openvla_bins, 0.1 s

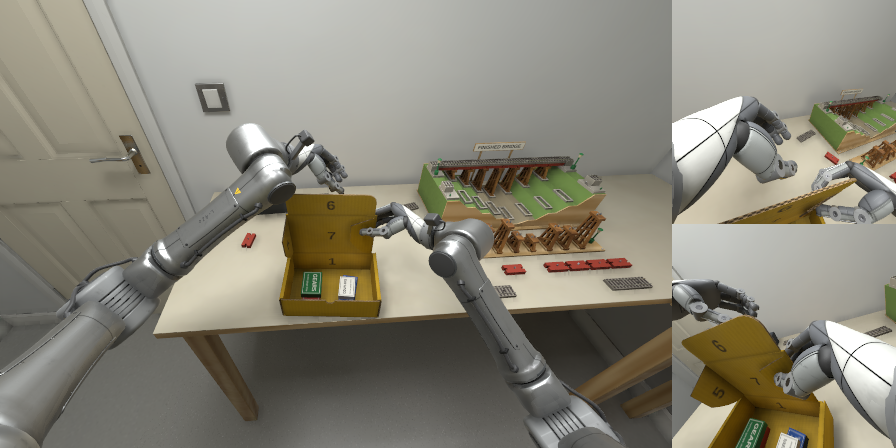R 69 13 681, -88 32 35, 2 -72 70, 1, tips 17 43 132, 25 60 134, 6 61 134, -11 62 130. L 9 -99 664, 67 54 51, -2 71 -71, 35, tips 14 -25 134, 25 -76 135, 7 -76 135, -11 -77 131. Base. Camera 1480, 0 -75 -66

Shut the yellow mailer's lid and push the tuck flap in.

128 128 128 128 128 128 0 128 128 128 128 128 128 128 128 128 128 128 128 128 128 128 128 128 127 86 128 128 128 128 128 128 128 128 128 128 128 128 128 128 128
